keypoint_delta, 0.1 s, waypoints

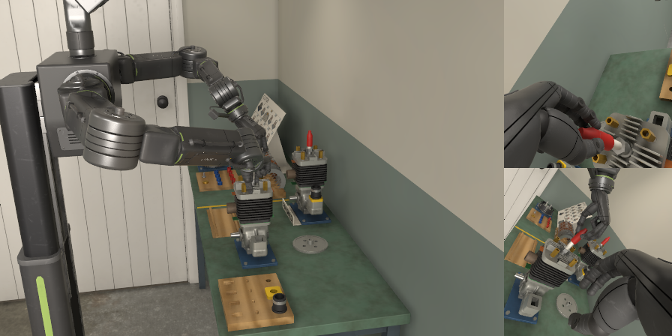R -7 466 1185, 6 95 30, 20 -31 93, 30, tips 13 18 104, 20 61 105, 5 61 105, -8 33 56, -18 33 50. L -6 472 1415, -2 100 2, -91 -2 42, 11, tips 13 -26 104, 20 -47 105, 5 -52 105, -8 -36 47, -18 -35 43. Base. Camera 776, -1 34 94, 100 2 0

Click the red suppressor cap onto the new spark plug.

R500500500499501495501499503t498500500i500500500m500500500r500500499l500500500 L499508500512501497493500506t501487496i499505499m500508497r500502501l500501501 B500499500
